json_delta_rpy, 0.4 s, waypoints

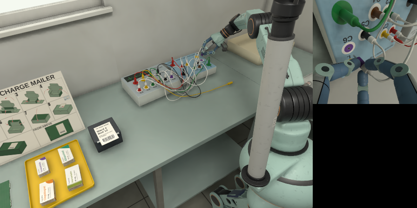R 659 -197 115, 41 58 -70, 41 57 71, 11, tips 0 -17 146, 11 2 144, -12 2 144. Base. Camera -297 667 785, 67 -35 -65, -51 -86 -6

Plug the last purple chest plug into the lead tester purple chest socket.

{"arm": {"position": {"x": -0.3, "y": -0.2, "z": -5.3}, "rotation": {"roll": 0.2, "pitch": 0.0, "yaw": -0.2}, "grip": 0.00, "thumb": {"thumb_x": 0.0, "thumb_y": 0.0, "thumb_z": -0.1}, "index": {"index_x": -15.4, "index_y": -1.2, "index_z": -7.2}, "middle": {"middle_x": 14.9, "middle_y": -1.3, "middle_z": -7.1}}, "base": {"forward": 0.0, "left": 0.2, "turn_left": 0.0}}
